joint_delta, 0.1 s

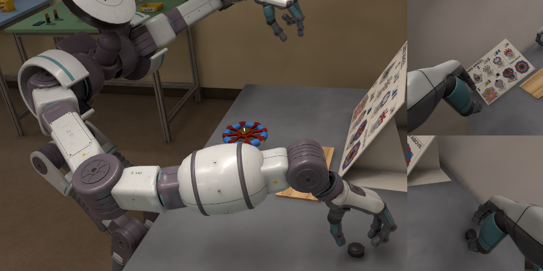R joints 116 35 -71 62 80 -62 -7, 1007 -228 47, 0 -2 -100, 86 52 -1, 52, tips 21 22 153, 33 94 155, 9 94 154. L joints 150 79 -84 133 66 -79 55, 639 329 302, 32 6 -94, -95 0 -32, 22, tips 21 -29 153, 22 -87 155, 9 -55 92. Torso joints 286. Camera 1196 -1034 815, -49 71 -50, 85 50 -13

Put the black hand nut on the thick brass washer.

R491504501504497507498501t500500500i500500500m500499500 L500500500500500500500501t500500500i500501499m500500500
